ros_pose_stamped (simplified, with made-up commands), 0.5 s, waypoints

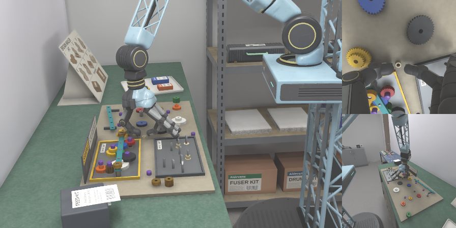R 618 189 29, -9 2 -100, -98 18 9, 20, tips 0 -23 158, 30 116 165, 0 21 160, -30 124 157. Base. Camera 407 1512 639, 8 -92 -37, -100 -7 -3
pose: {position: {x: 0.6176, y: 0.1891, z: 0.0291}, orientation: {x: 0.640, y: -0.767, z: -0.035, w: 0.028}}
gripper: {position: 0.0202}
thumb: {thumb_x: 0.0000, thumb_y: -0.0229, thumb_z: 0.1583}
index: {index_x: 0.0303, index_y: 0.1156, index_z: 0.1647}
middle: {middle_x: 0.0000, middle_y: 0.0206, middle_z: 0.1603}
ring: {ring_x: -0.0303, ring_y: 0.1243, ring_z: 0.1570}
base: {forward: 0.0000, left: 0.0000, turn_left: 0.000}

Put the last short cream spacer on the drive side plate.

pose: {position: {x: 0.6180, y: 0.1892, z: 0.0235}, orientation: {x: 0.640, y: -0.767, z: -0.034, w: 0.027}}
gripper: {position: 0.0205}
thumb: {thumb_x: 0.0000, thumb_y: -0.0227, thumb_z: 0.1584}
index: {index_x: 0.0303, index_y: 0.1224, index_z: 0.1594}
middle: {middle_x: 0.0000, middle_y: 0.0208, middle_z: 0.1602}
ring: {ring_x: -0.0303, ring_y: 0.1244, ring_z: 0.1569}
base: {forward: 0.0001, left: 0.0000, turn_left: 0.000}
